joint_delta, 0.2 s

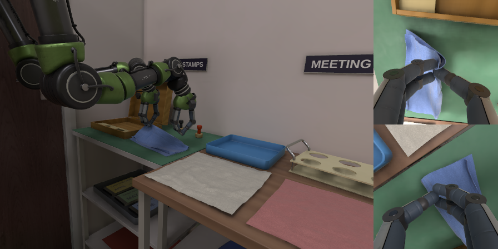R joints -3 4 102 -17 -73 -152, 540 -229 856, -4 2 -100, -90 43 5, 0, tips 0 -4 142, 12 4 144, -12 4 144. L joints -33 15 88 -21 -71 -145, 539 -40 857, -5 0 -100, 100 0 -5, 0, tips 0 6 142, 12 -7 145, -12 -7 145. Torso joints 655. Camera -72 -728 1052, 77 60 -21, 62 -78 5

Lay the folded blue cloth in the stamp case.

R498504566504430480500t500497504i500500503m500500503 L496501570505430477501t500495498i500506498m500506498
